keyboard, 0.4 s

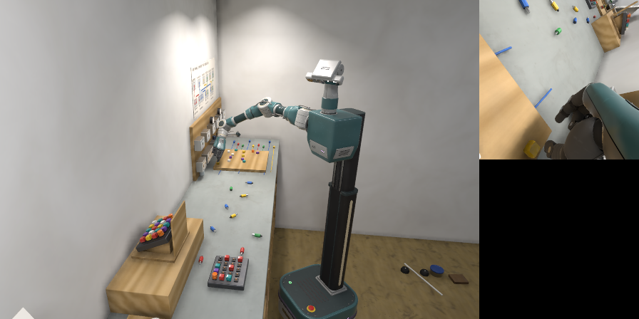R -141 797 1919, -30 95 -1, 4 0 -100, 16, tips 15 25 125, 15 69 125, 6 44 74, -10 40 66, -22 39 60. Base. Camera 866, 0 39 92, 100 0 0

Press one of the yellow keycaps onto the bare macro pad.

> d3 f7 s7 q1 l1
